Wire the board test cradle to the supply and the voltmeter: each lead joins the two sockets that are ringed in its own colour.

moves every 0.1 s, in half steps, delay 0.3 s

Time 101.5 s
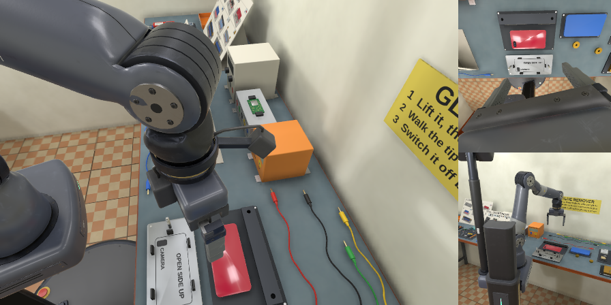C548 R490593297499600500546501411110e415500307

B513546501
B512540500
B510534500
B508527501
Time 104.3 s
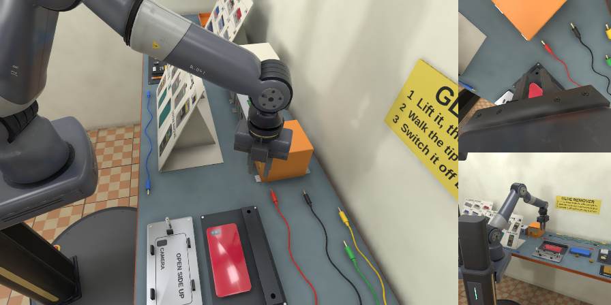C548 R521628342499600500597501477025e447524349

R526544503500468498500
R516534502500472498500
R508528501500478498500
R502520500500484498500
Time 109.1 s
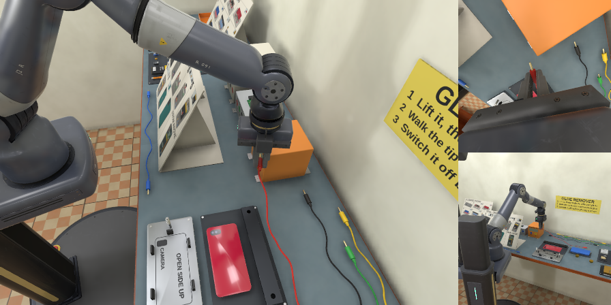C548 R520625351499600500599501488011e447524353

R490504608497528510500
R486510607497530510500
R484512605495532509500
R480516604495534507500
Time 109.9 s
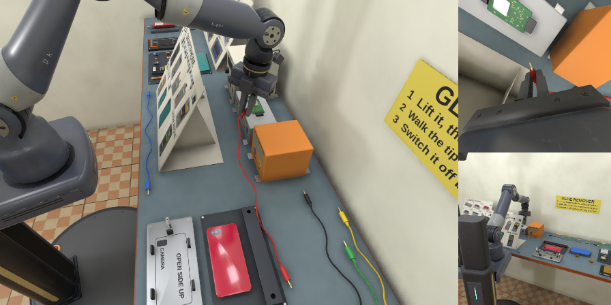C548 R513624396484599496584512446011e449530375

R469522565491536505500
R466528558490536503500
R465534550488536500500
R464538544493536495500
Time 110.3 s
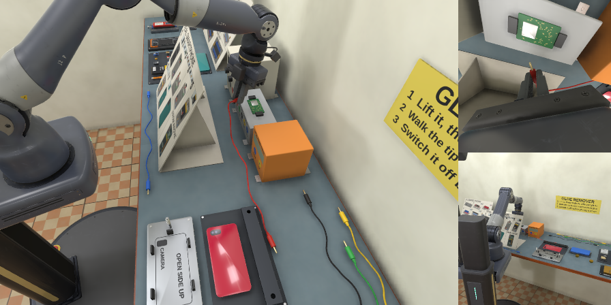C548 R508628415476597495565512425011e451537386

R471542537502534488500
R480538530512530483500
R491536521518524482500
R498528514521518481500
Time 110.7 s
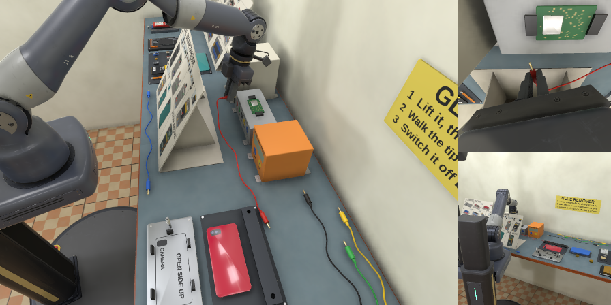C548 R501635426475596494543505410011e450540393

R501522508518514482500
R501516504514512486500
R502512502509508491500
R502508502507506493500
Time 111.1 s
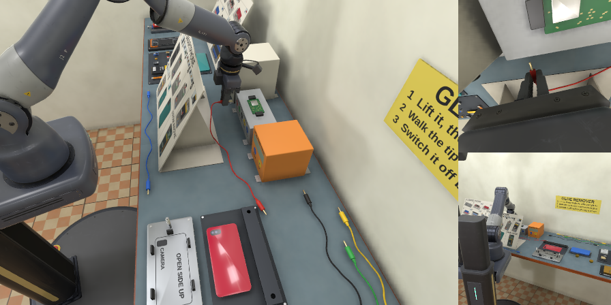C548 R498644432487599508526511404011e446535392

hold
hold
hold
hold
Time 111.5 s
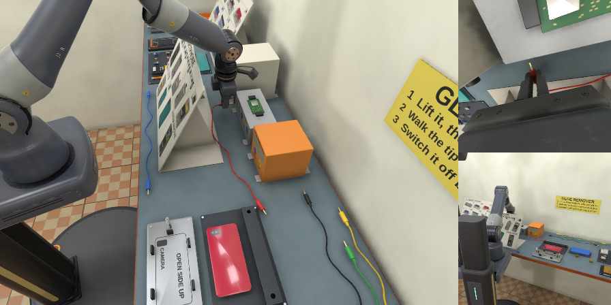C548 R499647433496599517520517404011e445533391

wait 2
R504498499
R512496502
R520496503
R524498503
R528498504
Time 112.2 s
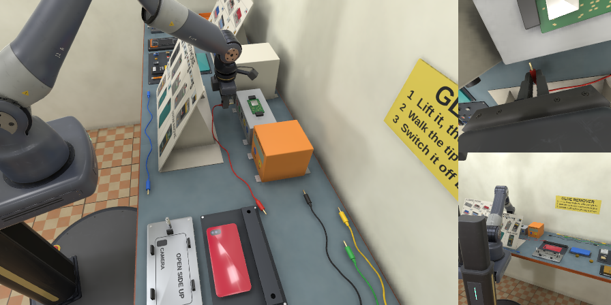C548 R499647433497598517520517404011e445533391

R528498504
R528498504
R530498504
hold
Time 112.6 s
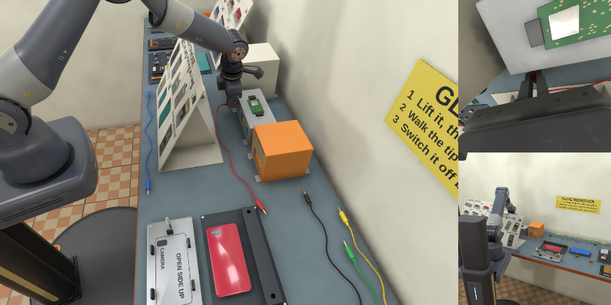C548 R504647434496598517520517404011e448536391

R522498503
hold
hold
R508498499
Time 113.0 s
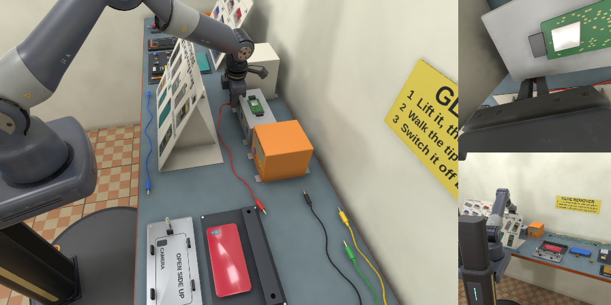C548 R506647434494598516520517404011e450539392

R496498497
R494498497
hold
R497496496
hold
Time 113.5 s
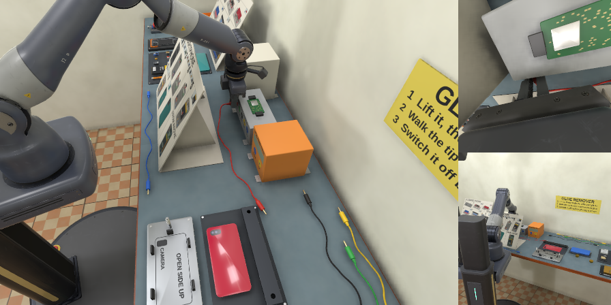C548 R506647434496598517520518404011e449538391

R497496496500500500514
hold
hold
hold
hold
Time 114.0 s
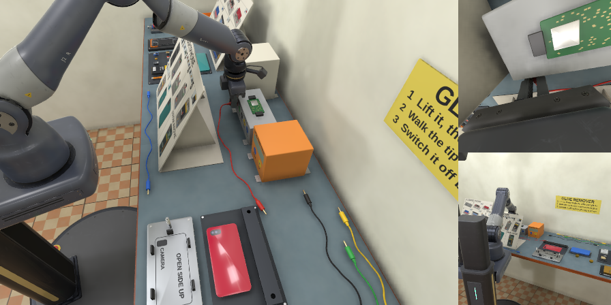C548 R506647434496598517520518404015e449537391

hold
R496488497498508498496
R493478495496516497500
R490470485492522499500
R492468471488526502500
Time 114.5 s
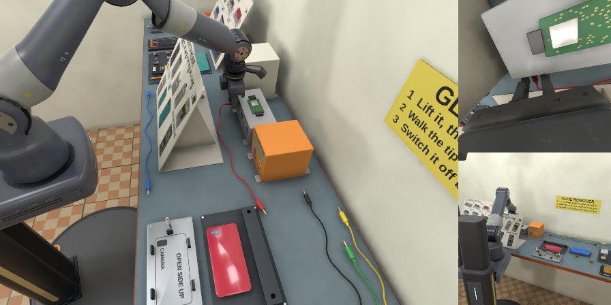C548 R505646434496598517520517403024e448537391

R497470445483530506500
R504474420481530504500
R511482401480528501500
R515486389480526497500
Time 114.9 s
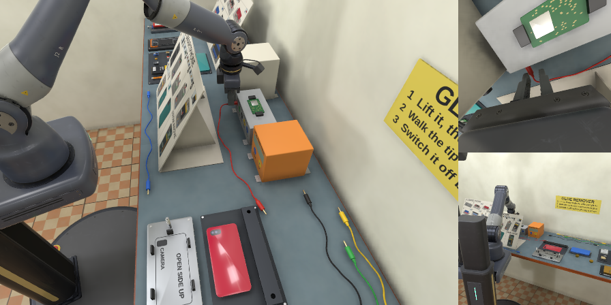C548 R504640429499599510502510401021e445532390

R519492387485524494500
R519494385487522490500
R517498387487520488500
R516498389488518486500
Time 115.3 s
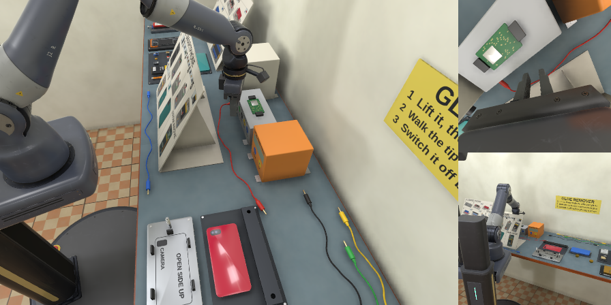C548 R507637408499600496482496402021e445528384

R518500389490518485500
R518502389492520483500
R518506389494520481500
R518508391495520479500
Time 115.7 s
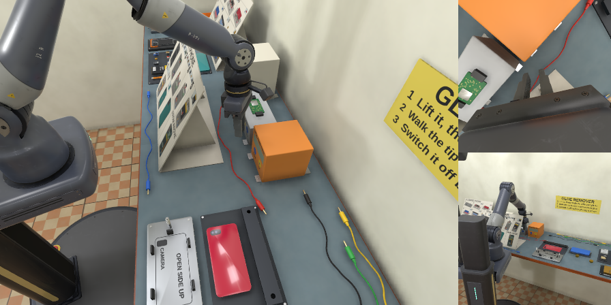C548 R511637384507599487467490406021e444524374

R520512392497522477500
R524516394499524478500
R527520403499526480500
R527520417498526482500
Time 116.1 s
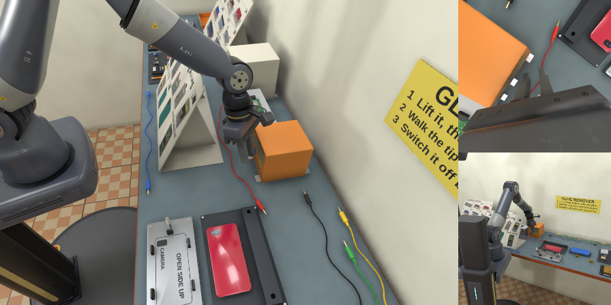C548 R515638360519596481451493413021e444522364

R522516440496522485500
R515514462495520491500
R508508483497516496500
R501504492496510497500
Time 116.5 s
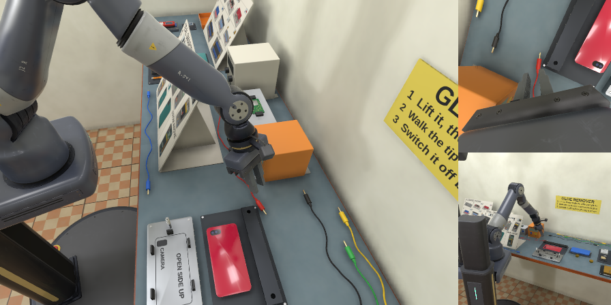C548 R521643341528593476435500424021e447524355

R500500498
hold
hold
hold
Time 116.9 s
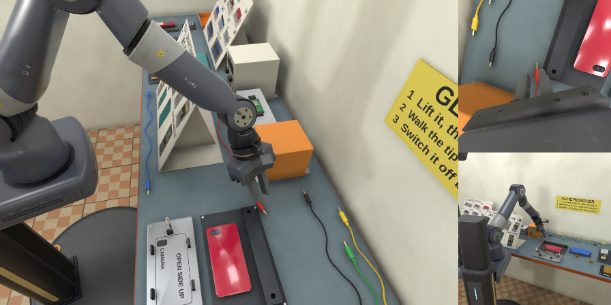C548 R523645337529591471428500431021e450527354

hold
R497506504500506500497
R497514506500510500500
R497522506500508500500
R497524504500506500500
R498524502
